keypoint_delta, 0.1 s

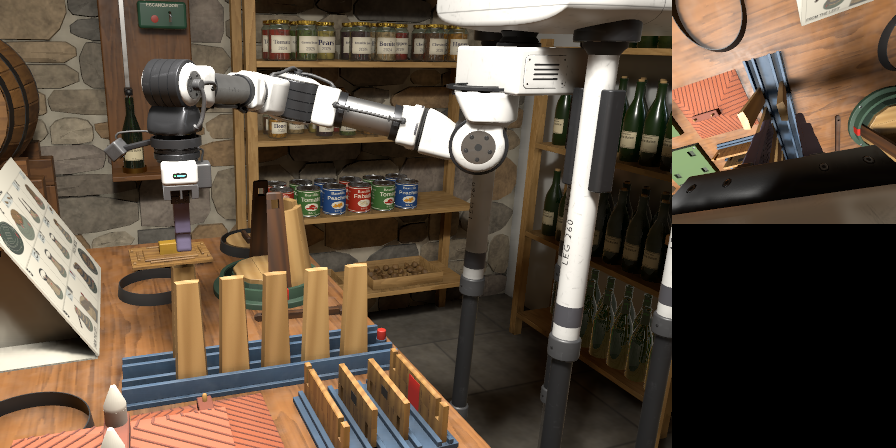R -222 282 856, 1 100 1, -28 0 96, 32. Base. Camera 502, 0 29 96, 100 -2 0

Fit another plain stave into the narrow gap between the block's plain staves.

R500508499499500499496500498 B500500500
